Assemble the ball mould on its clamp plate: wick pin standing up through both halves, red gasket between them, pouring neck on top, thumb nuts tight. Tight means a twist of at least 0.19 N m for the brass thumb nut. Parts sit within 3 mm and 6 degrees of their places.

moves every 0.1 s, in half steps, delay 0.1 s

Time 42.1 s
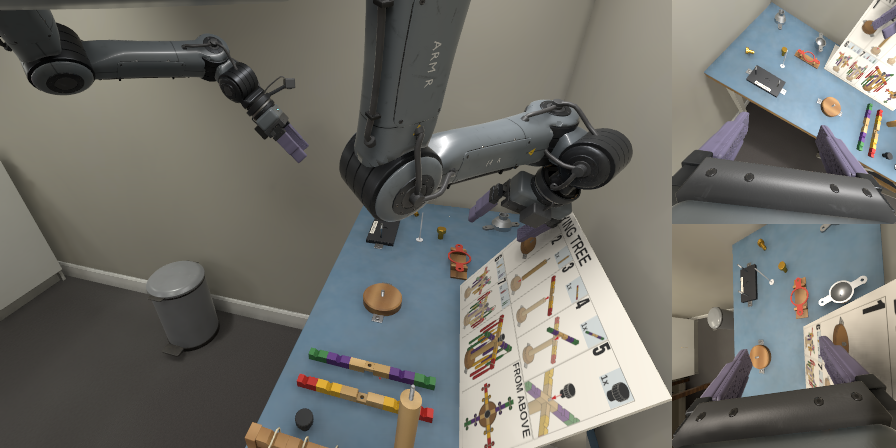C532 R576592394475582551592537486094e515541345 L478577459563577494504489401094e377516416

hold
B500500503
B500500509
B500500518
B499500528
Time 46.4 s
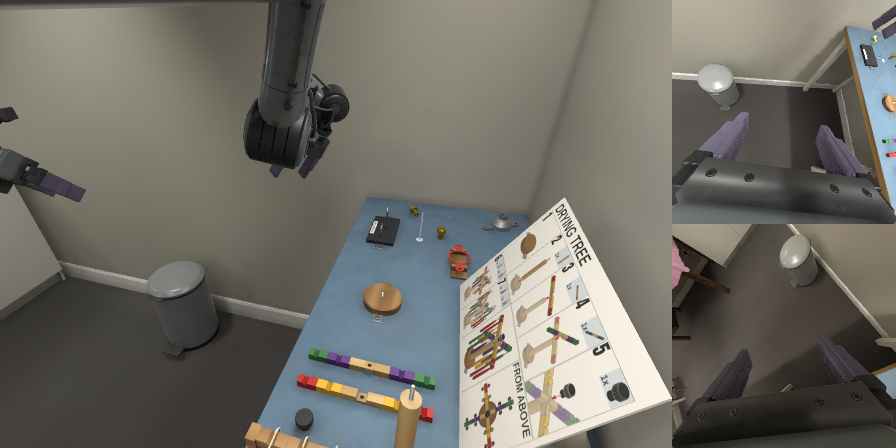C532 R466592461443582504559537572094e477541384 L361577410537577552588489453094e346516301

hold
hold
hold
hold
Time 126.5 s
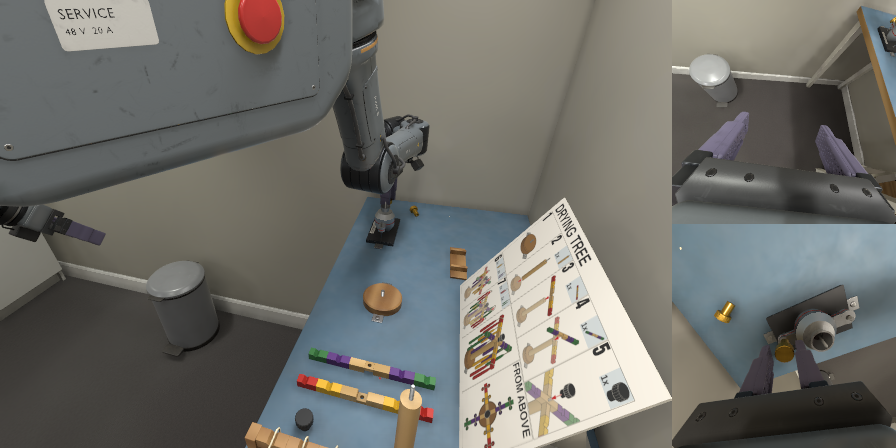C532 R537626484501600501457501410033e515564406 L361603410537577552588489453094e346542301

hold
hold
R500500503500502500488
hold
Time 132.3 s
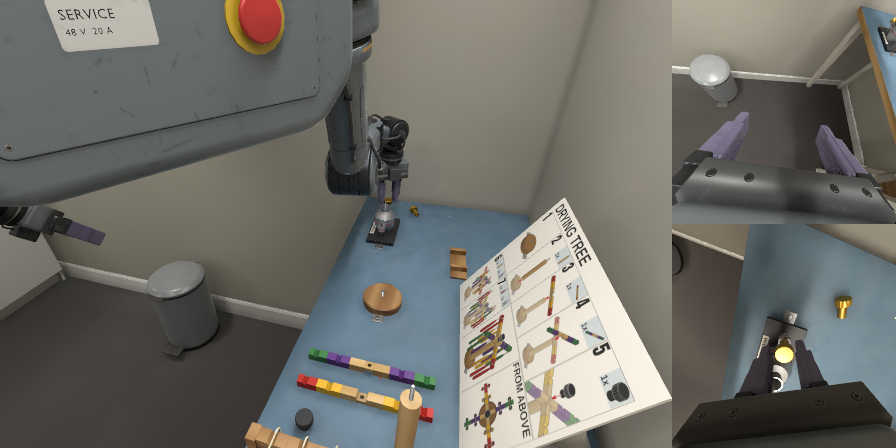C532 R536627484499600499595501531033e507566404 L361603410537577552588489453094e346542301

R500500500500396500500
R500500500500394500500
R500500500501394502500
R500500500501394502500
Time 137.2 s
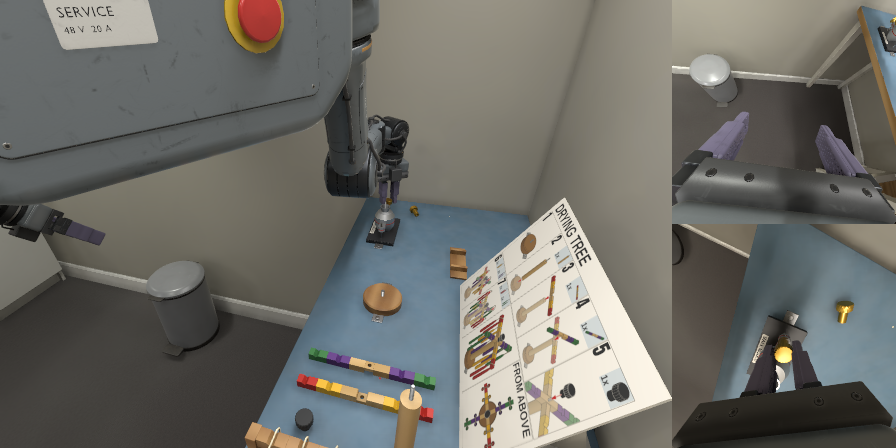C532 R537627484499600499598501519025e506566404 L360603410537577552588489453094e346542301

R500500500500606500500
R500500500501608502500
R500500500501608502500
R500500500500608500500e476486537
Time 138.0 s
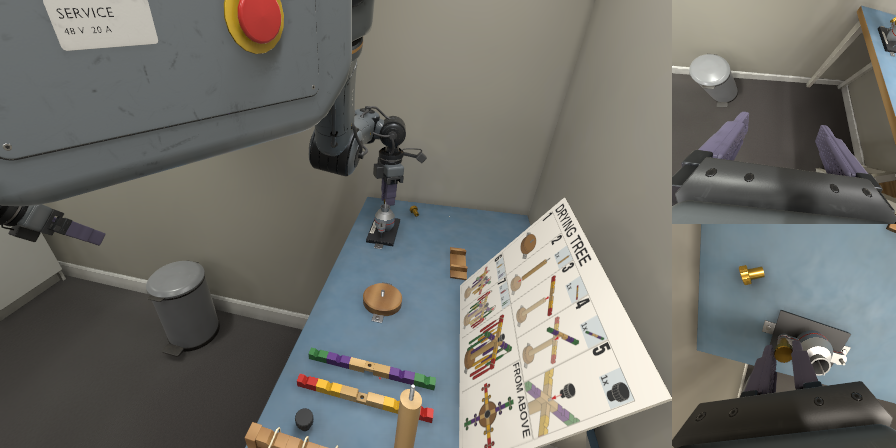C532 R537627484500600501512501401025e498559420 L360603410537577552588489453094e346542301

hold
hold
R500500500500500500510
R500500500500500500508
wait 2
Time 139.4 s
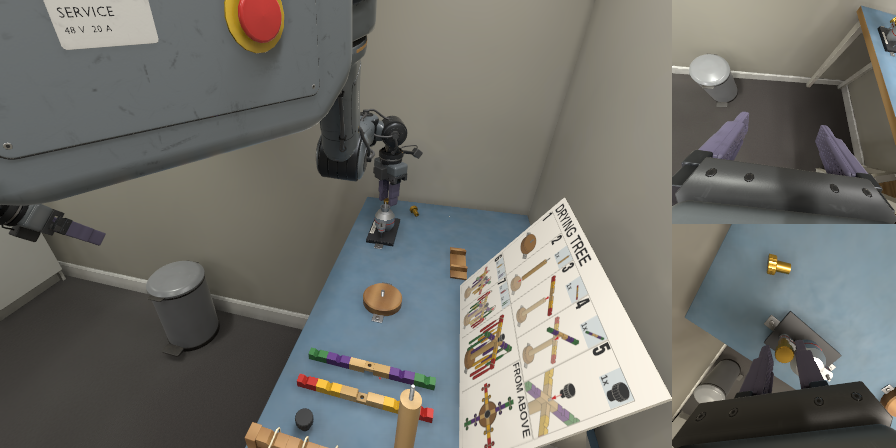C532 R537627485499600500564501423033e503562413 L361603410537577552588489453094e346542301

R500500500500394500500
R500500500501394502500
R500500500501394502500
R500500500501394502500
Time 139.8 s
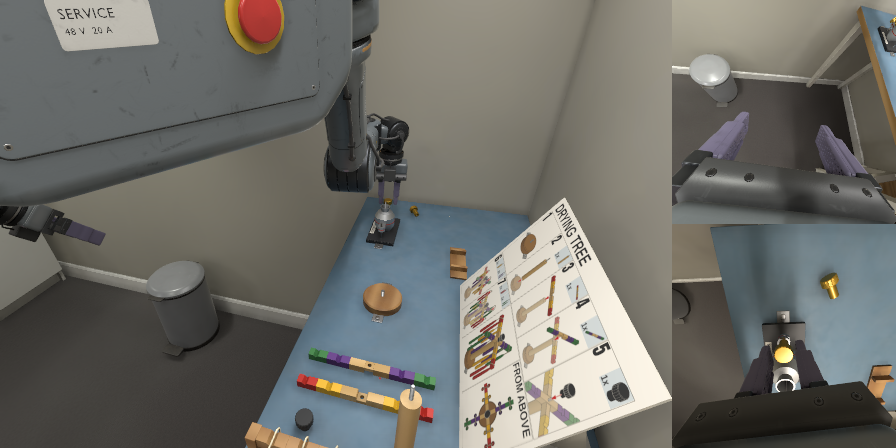C532 R537627484499600499600501495033e506565406 L361603410537577552588489453094e346542301

R500500500501392502500
R500500500500392500500
R500500500500394500500
R500500500501394502500
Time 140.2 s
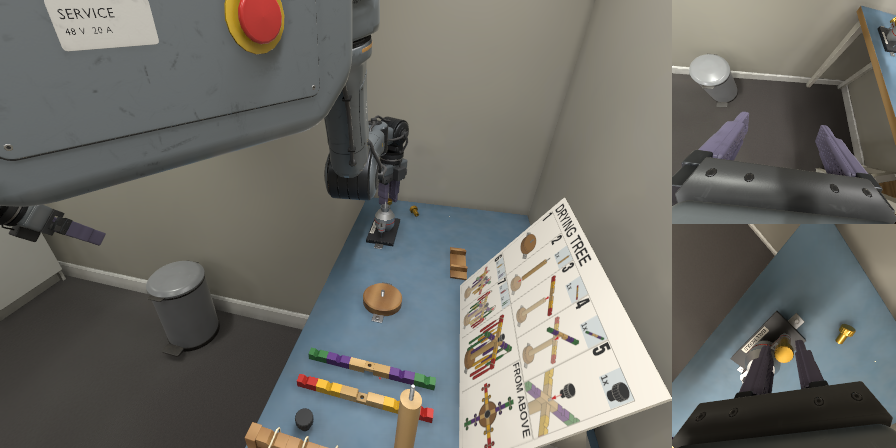C532 R537627484499600499571501571033e507566402 L361603410537577552588489453094e346542301

R500500500501394502500
R500500500500394500500
R501500502500394500500
R501500502501392502500
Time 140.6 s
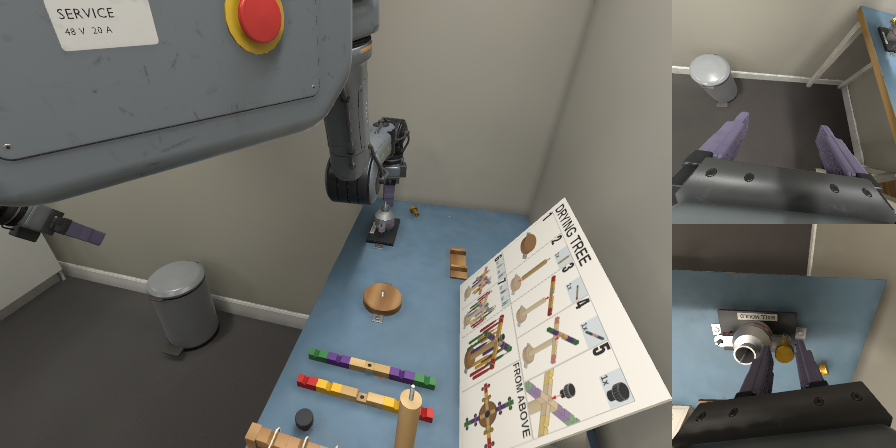C532 R537627484500600499496501600033e507567399 L360603410537577552588489453094e346542301

R500500500501392502500
R497500500500394500500
R500500500500394500500
R501500502500394500500
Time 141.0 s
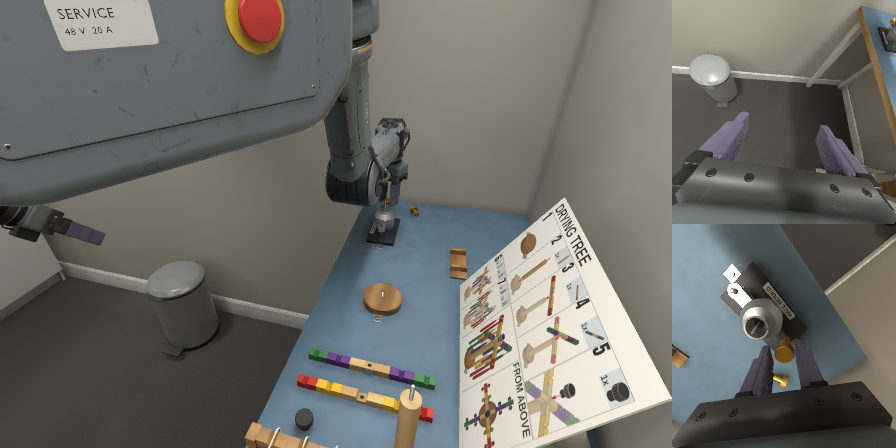C532 R537627484501600500424501565033e508567399 L361603410537577552588489453094e346542301

R500500500500394500500
R498498501500392500500e513494518
R500498500500392500500
R501500502500394500500
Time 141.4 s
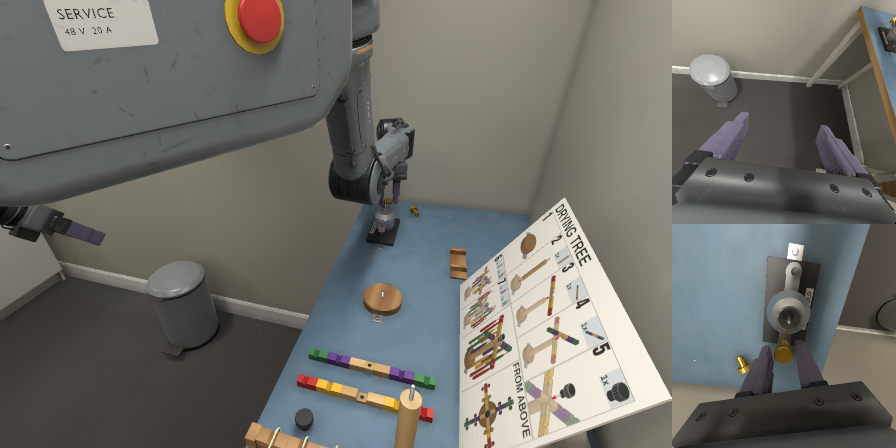C532 R536627484501600500401501487033e510566401 L360603409537577552588489453094e346542301

R500502500498394501500
R500500500498394501500
R500498500500418500500
R499500498500462500500
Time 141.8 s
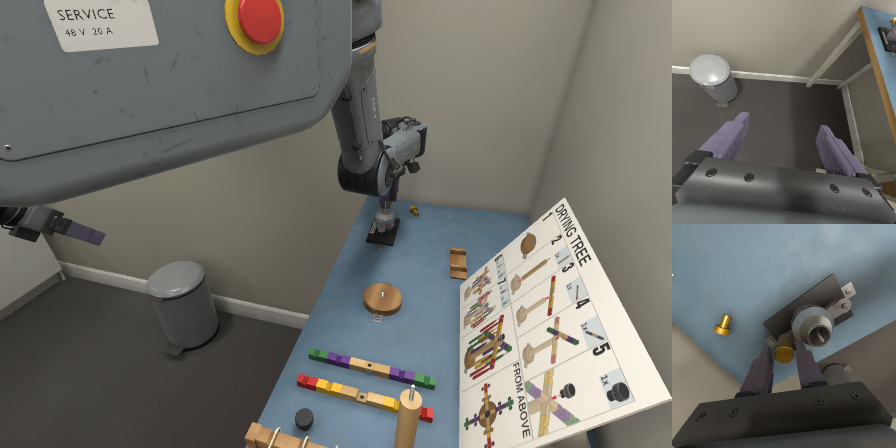C532 R537627484500600501442501419033e514565405 L360603410537577552588489453094e346542301

hold
hold
R501500502500500500488
R500500500
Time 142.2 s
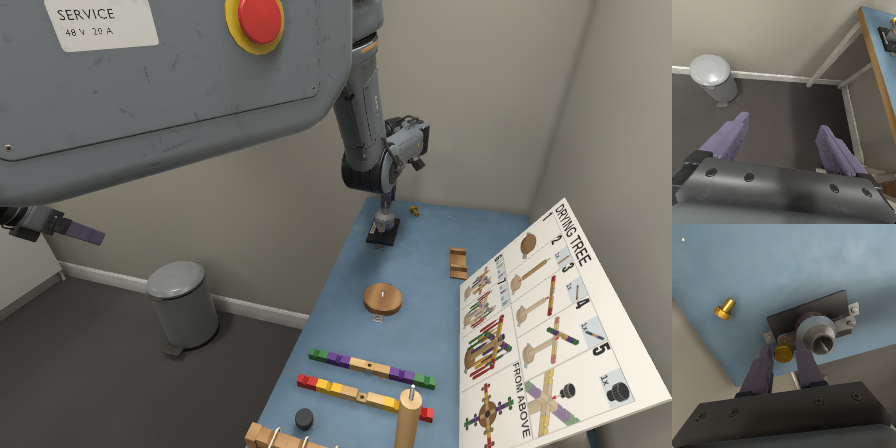C532 R537627484500600501457501410033e515564405 L360603410537577552588489453094e346542301

hold
hold
hold
hold
R500500500500524500495
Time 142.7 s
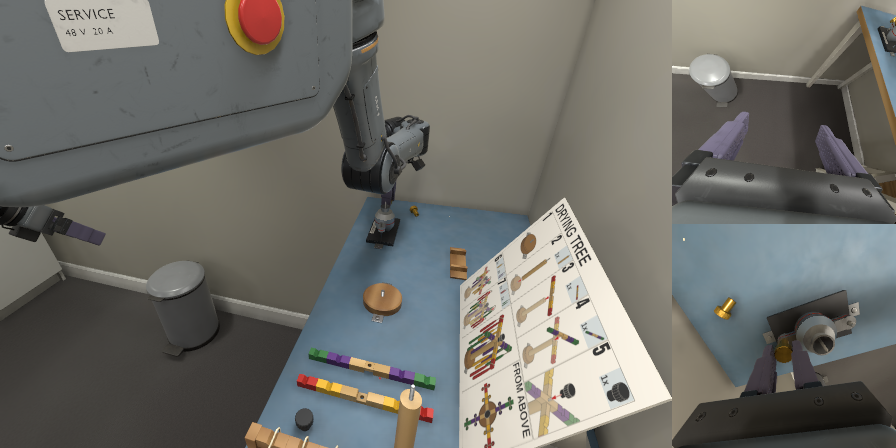C532 R537627484500600501457501410025e515564406 L361603410537577552588489453094e346542301

R500500500500564500500
R500500500500590500500
R500500500500600500500
R500500500501602502500
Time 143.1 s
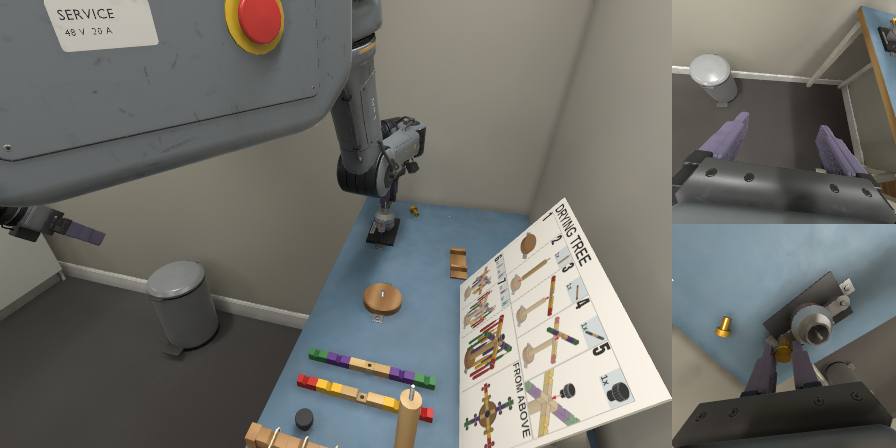C532 R537627484501600501424501435025e513565403 L360603410537577552588489453094e346542301

R500500500501600502500
R500500500500600500500
R500500500498600501500
R500500500501598502500
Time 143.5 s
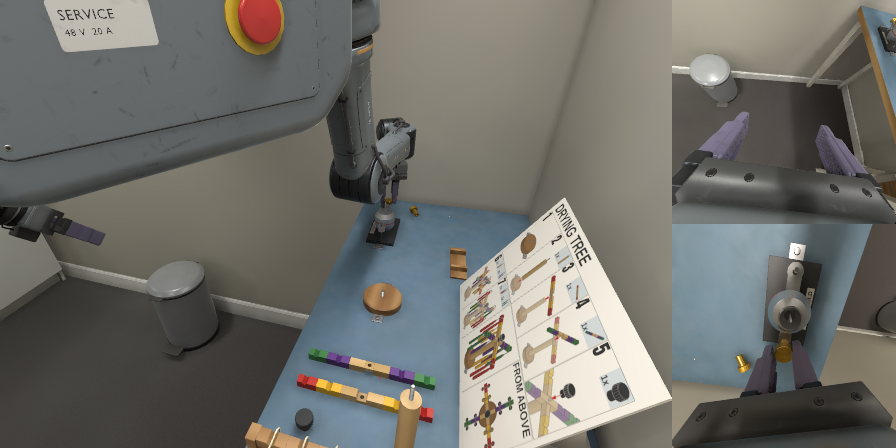C532 R537627484501600500400501506025e509567400 L360603410537577552588489453094e346542301

R500500500501598502500
R500500500500600500500
R500500500500600500500
R500500500500576500500
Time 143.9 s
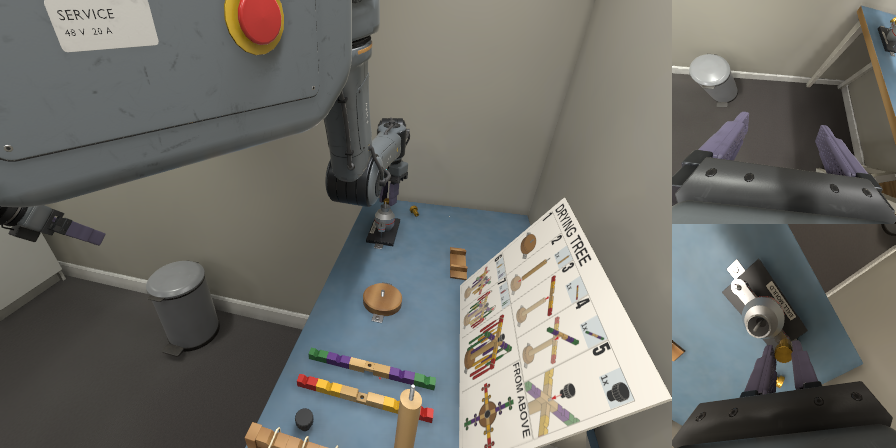C532 R537627484501600499433501574025e508567399 L360603410537577552588489453094e346542301

R500500500500534500500
R500500500500508500500
hold
hold
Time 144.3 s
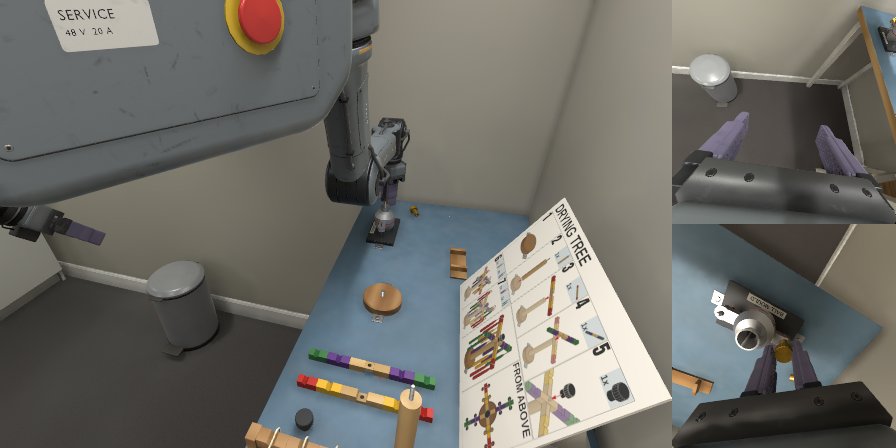C532 R537627484500600499462501593025e507567399 L361603410537577552588489453094e346542301

R500500500500500500510
R500500500500500500508
hold
hold
hold
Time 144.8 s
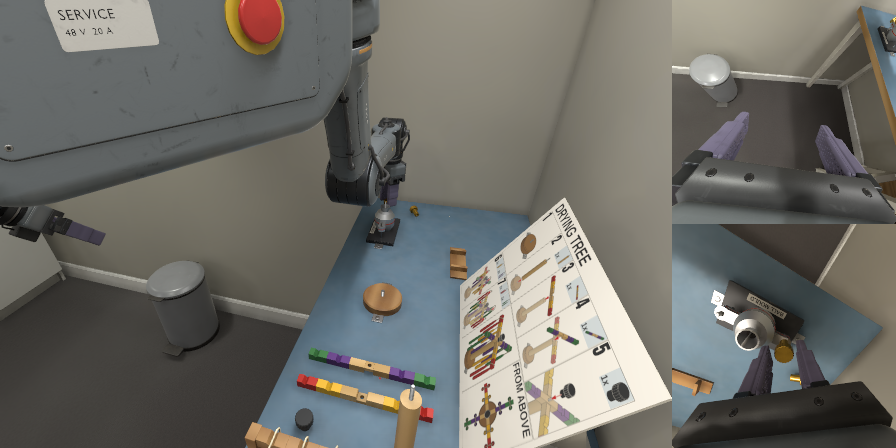C532 R537627484500600499462501593035e507567399 L361603410537577552588489453094e346542301

hold
hold
hold
R504486502500492500500
R507474505498486501511
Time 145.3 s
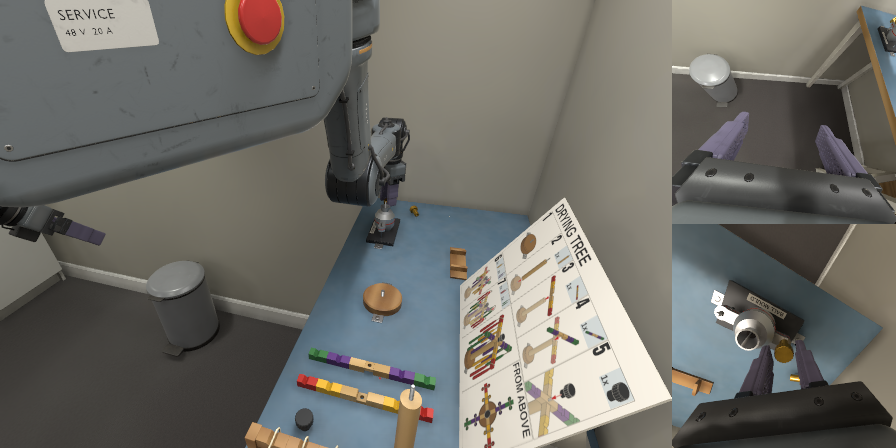C532 R537627484500600499462501593033e507567399 L361603410537577552588489453094e346542301

R512474508500480503500
R515484511500474503500
R516492512497470503500
R518496511497468503500
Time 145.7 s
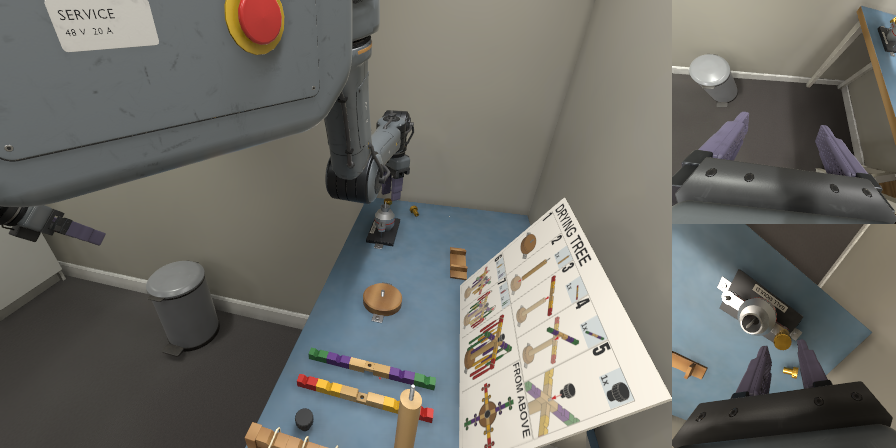C532 R539622486499600499448500586044e508567401 L361603410537577552588489453094e346542301

R519498513500468503500
R519502513500466503500
R519504513497464503500
R520502514497464503500
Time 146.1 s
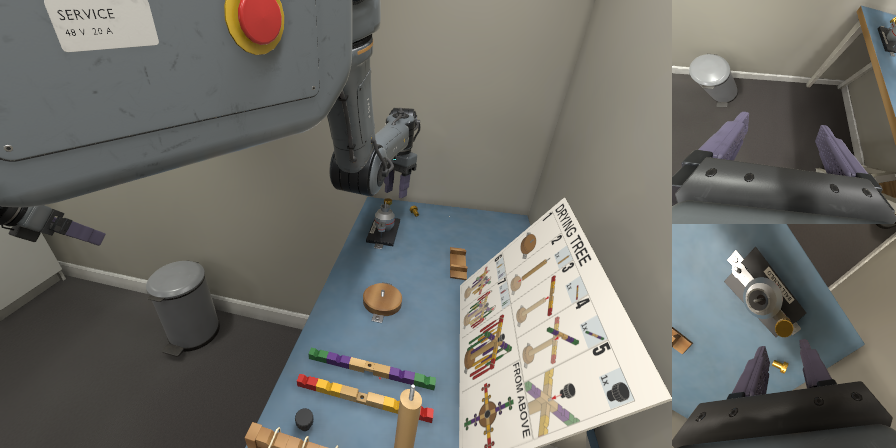C532 R543622488497600497428500570044e510565406 L361603410537577552588489453094e346542301

R520502514497464503500
R519504513498464501500
R519504513497466500500
R521504511496464501500
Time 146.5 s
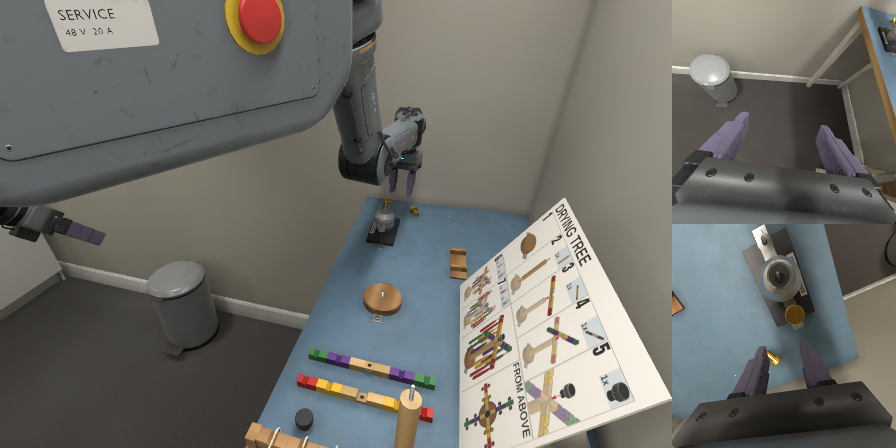C532 R548623491497600494412500547044e514562412 L361603410537577552588489453094e346542301

R522502513497464503500
R522502513498464501500
R520504514497464500500
R520504514496466501500
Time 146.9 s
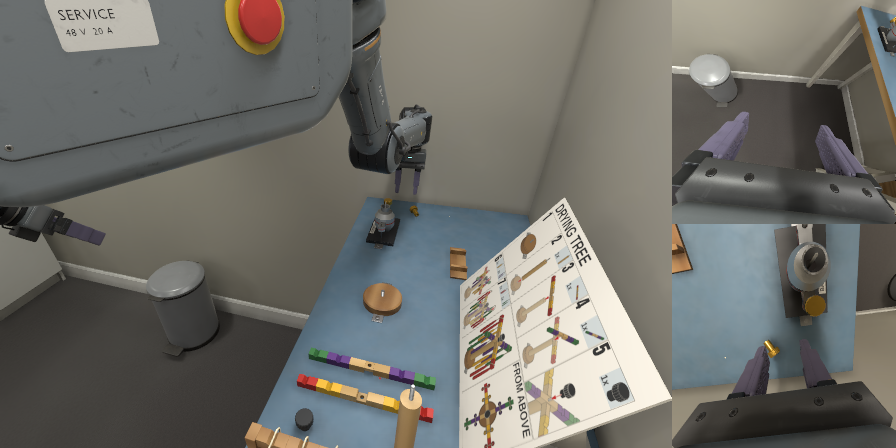C532 R552623494498600491402500521044e520558417 L361603410537577552588489453094e346542301

R522506513496466501500e535470528
R522512513497466500500
R519518513497466500500
R516526512497470500500
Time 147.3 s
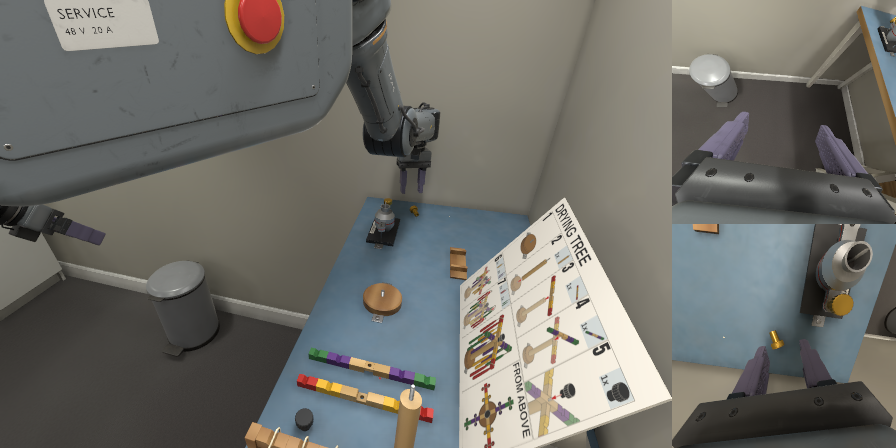C532 R557625497501599488400500494044e527552423 L361603410537577552588489453094e346542301

R512530508499480498500
R508528503500488500500
R503520500
R501510502
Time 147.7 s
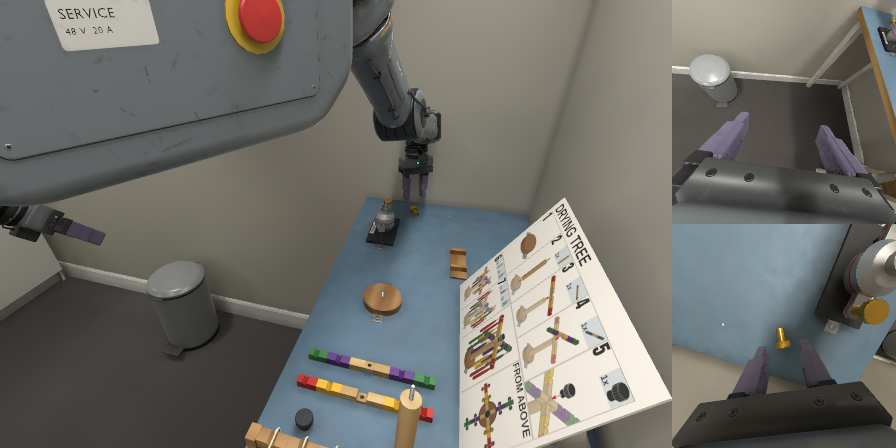C532 R560632499503599486403500477044e532546428 L361603410537577552588489453094e346542301

hold
R500502500500498500500
hold
hold
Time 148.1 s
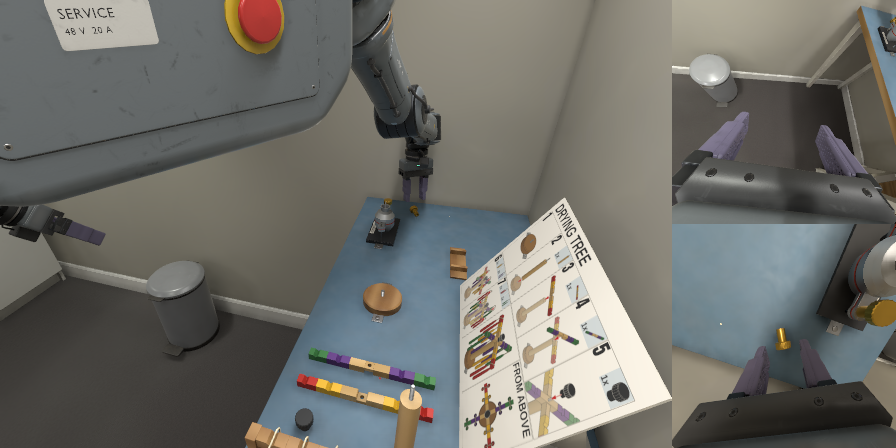C532 R560633499503599487403500476044e532545429 L361603410537577552588489453094e346542301

hold
R501516502
R501534502
R503540500
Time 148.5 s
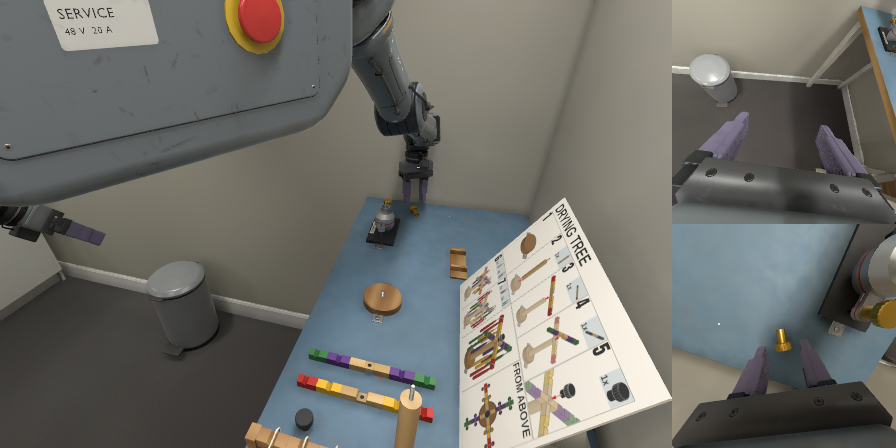C532 R560636499503599486403500476044e532544430 L361603410537577552588489453094e346542301

R504538502
R504532505502500499500e483466541
R501522502e478474533
R499514493e486482520
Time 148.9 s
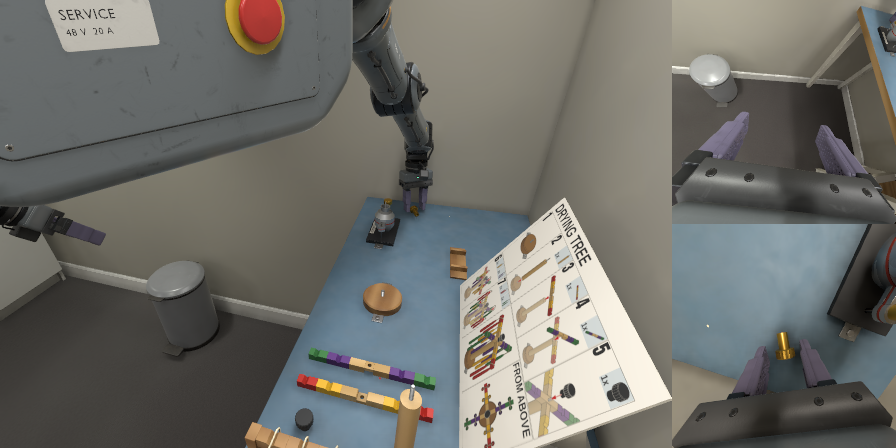C532 R561643499503599487403500476044e530536438 L361603410537577552588489453094e346542301

R499504496e494494508
Re498500501
R498502501499500498460
R500500500499500498460e500502500
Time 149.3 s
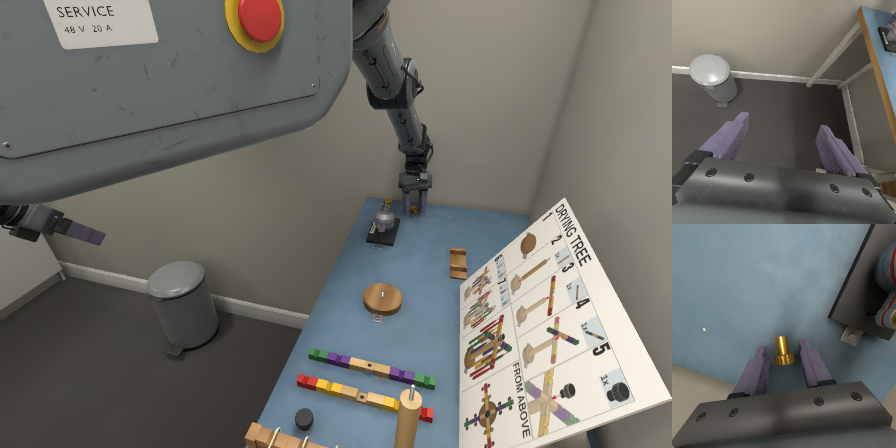C532 R561644499503599487403500476044e529534441 L361603410537577552588489453094e346542301

R499502498500500500460e501494504
R501498502500500500460e500496503
R500500500
hold
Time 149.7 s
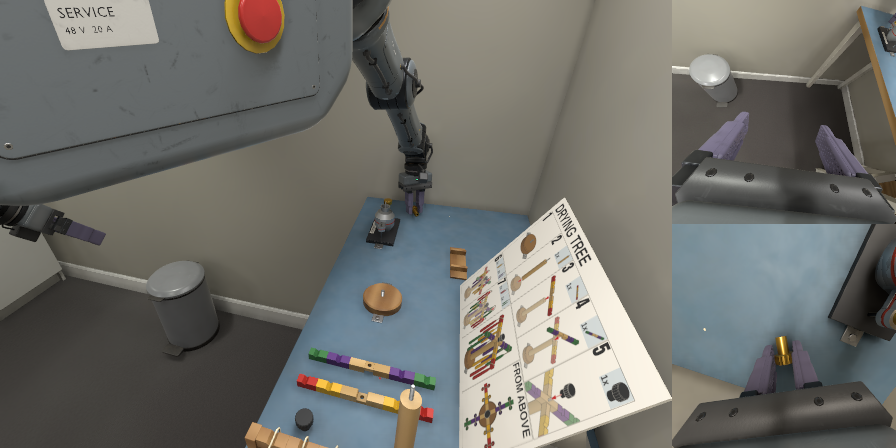C532 R561644498504599486403500476025e528534441 L361603410537577552588489453094e346542301

hold
hold
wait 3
R504488507503500500500e492480518
R501476504e487468530
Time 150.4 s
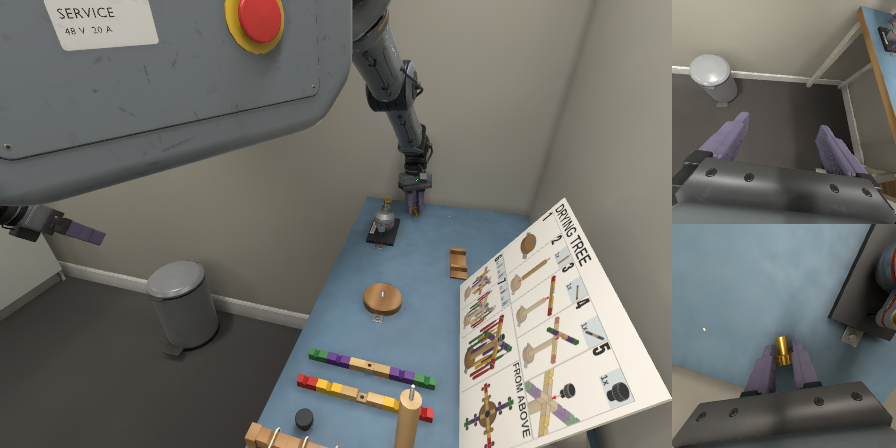C532 R561644498504599487403501476025e528535440 L361603410537577552588489453094e346542301

R497468500497500500500e490470525
R496460495497500500500e496470522
R499446498503502500500e500466521
R495436504504502499500e489480515
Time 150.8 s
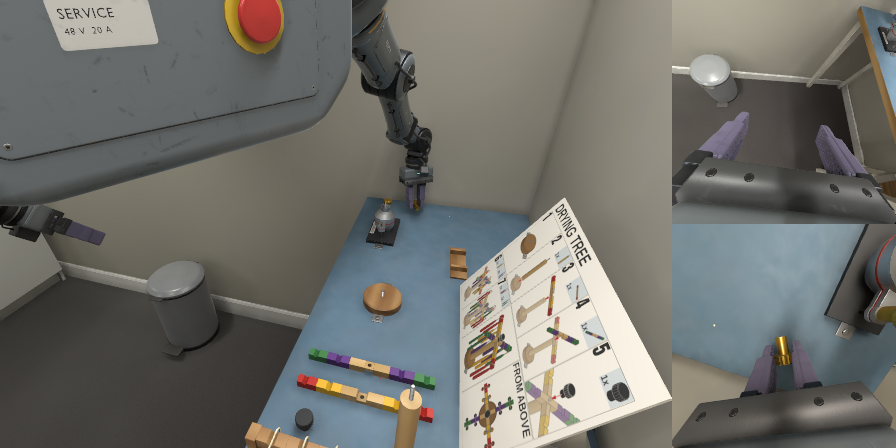C532 R561638499504599488403501476025e527528446 L360603409537577552588489453094e346542301

R492440494503504500500e455510510
R487452482501506504500
R486458478503506503500
R488456484510510502500
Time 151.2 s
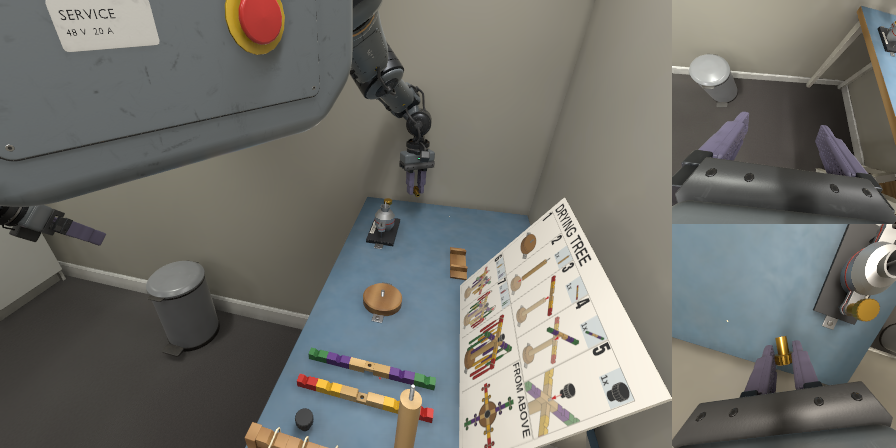C532 R560626498502600492402500479025e518529449 L361603410537577552588489453094e346542301

R483454483515514502500
R480462480520516504500
R476474479522518504500
R477484477525522502500
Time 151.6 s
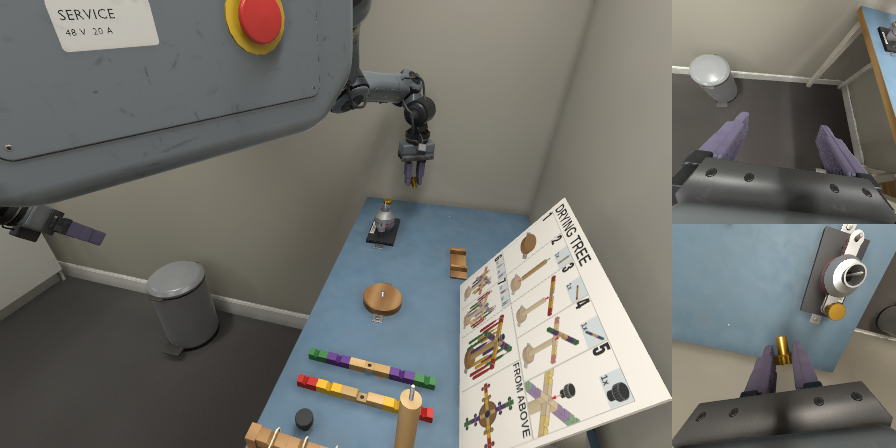C532 R556616495500600503401500488025e501535447 L361603410537577552588489453094e346542301

R477492477527522500500e425532462
R476498476528522499500
R478498474528522499500
R478498474528522499500
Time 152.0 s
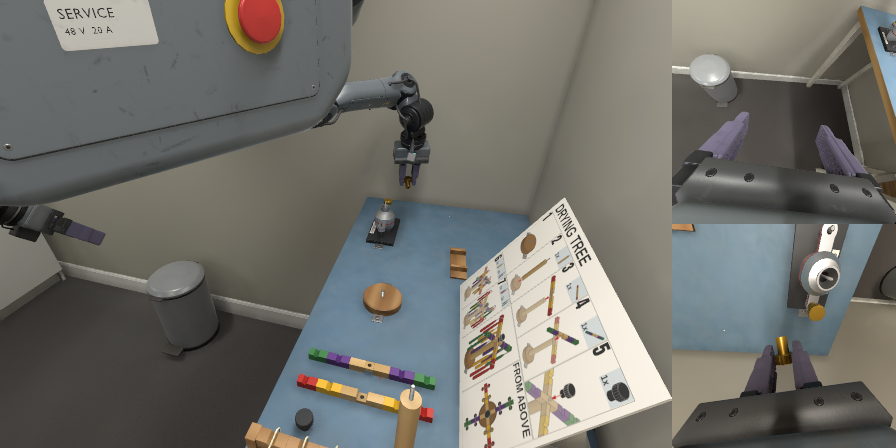C532 R551614489502597524400501505025e483542439 L361603410537577552588489453094e346542301

R479498476529524496500
R479498476527524495500
R480496475527522492500e410448488
R482494473527522492500e420432503
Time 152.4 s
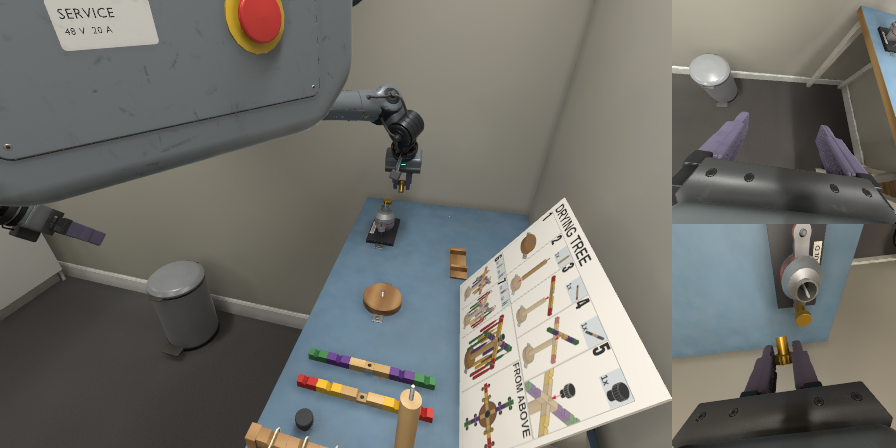C532 R545613484510590543403500522025e464540433 L360603410537577552588489453094e346542301

R479494473527524492500
R479496473528524489500e449438505
R479496473526522488500e457468484
R479496473525522486500e460498461
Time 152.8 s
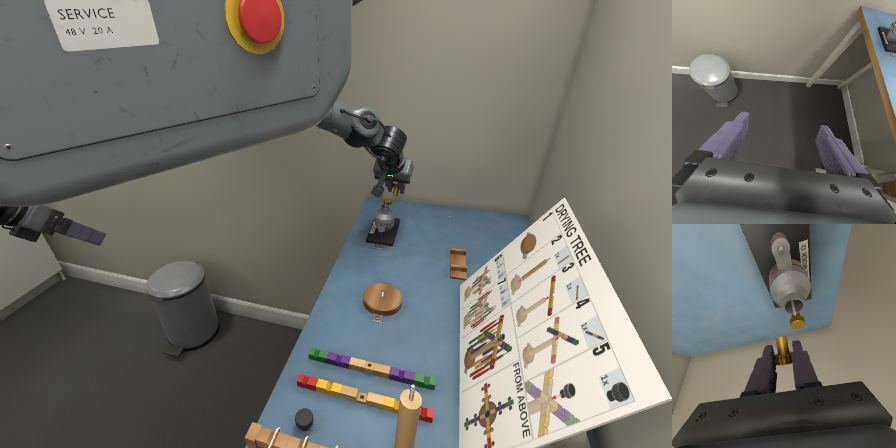C532 R541612478524578557408500539025e449525434 L361603410537577552588489453094e346542301

R480492475527522485500e460518439
R480494475527522485500e464520438
R481496472527522485500e472514447
R482498473525522483500e475516445
